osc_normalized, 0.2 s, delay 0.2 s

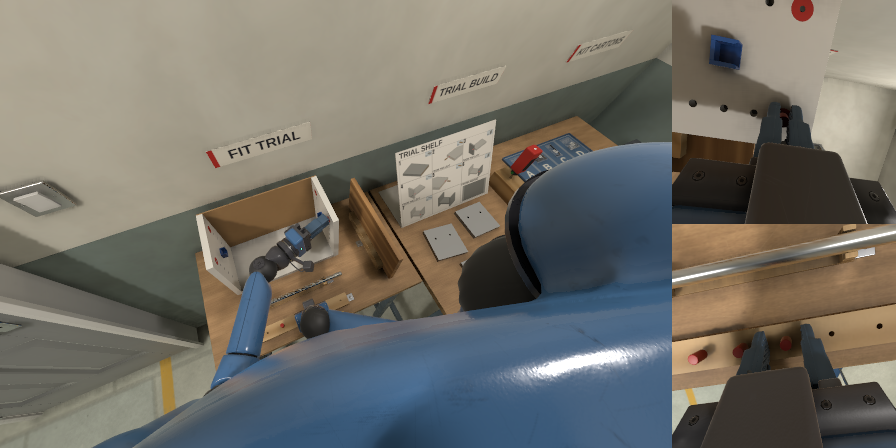R 281 -24 34, 34 0 -94, 0 -100 0, 36. L 476 -152 214, 35 -94 0, 0 0 100, 10. Base. Camera 92 -28 891, 46 -20 -87, -40 -92 0

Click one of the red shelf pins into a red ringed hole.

[0.000, 0.000, 0.000, 0.000, 0.000, 0.000, 1.00, 0.002, 0.002, 0.000, 0.000, 0.000, 0.000, 0.28, 0.000, 0.001, 0.001]
